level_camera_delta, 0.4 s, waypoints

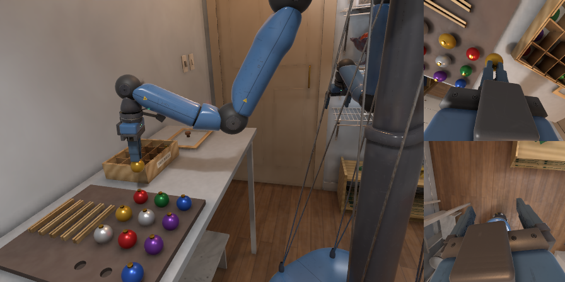R 632 397 1345, 3 94 34, 100 0 -9, 94. L -279 333 753, -11 99 0, 2 1 100, 11. Base. Camera 477, -4 37 93, 100 9 0

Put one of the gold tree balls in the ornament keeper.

R500500500 L500501657500534500498 B500500500
